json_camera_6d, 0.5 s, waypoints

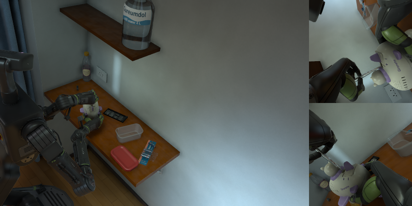R -383 72 1733, -33 -47 82, 94 -8 33, 73, tips 15 3 125, 22 92 126, 5 90 125, -12 85 121, -28 104 102. L -367 -51 1661, 6 -43 90, -98 -18 -2, 0, tips 17 -39 105, 19 -55 107, 6 -45 62, -10 -44 55, -22 -42 50. Base. Camera 1271, 14 -77 -62
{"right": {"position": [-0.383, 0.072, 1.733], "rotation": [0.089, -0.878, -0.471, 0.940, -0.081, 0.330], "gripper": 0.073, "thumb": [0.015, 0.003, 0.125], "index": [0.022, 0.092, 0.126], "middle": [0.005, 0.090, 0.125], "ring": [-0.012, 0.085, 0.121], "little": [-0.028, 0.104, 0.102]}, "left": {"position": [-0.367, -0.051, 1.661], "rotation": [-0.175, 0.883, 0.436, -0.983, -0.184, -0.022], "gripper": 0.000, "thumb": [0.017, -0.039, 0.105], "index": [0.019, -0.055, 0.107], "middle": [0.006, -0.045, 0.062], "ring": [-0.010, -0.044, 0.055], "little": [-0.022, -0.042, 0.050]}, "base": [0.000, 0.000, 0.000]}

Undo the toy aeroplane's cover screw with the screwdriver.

{"right": {"position": [-0.384, 0.071, 1.733], "rotation": [0.084, -0.879, -0.470, 0.941, -0.085, 0.327], "gripper": 0.058, "thumb": [0.019, 0.057, 0.112], "index": [0.020, 0.056, 0.121], "middle": [0.006, 0.070, 0.122], "ring": [-0.012, 0.085, 0.121], "little": [-0.028, 0.105, 0.101]}, "left": {"position": [-0.355, -0.051, 1.659], "rotation": [-0.358, 0.779, 0.514, -0.691, -0.592, 0.416], "gripper": 0.000, "thumb": [0.021, -0.056, 0.096], "index": [0.024, -0.034, 0.088], "middle": [0.006, -0.046, 0.060], "ring": [-0.010, -0.044, 0.054], "little": [-0.022, -0.043, 0.049]}, "base": [0.000, 0.000, 0.000]}
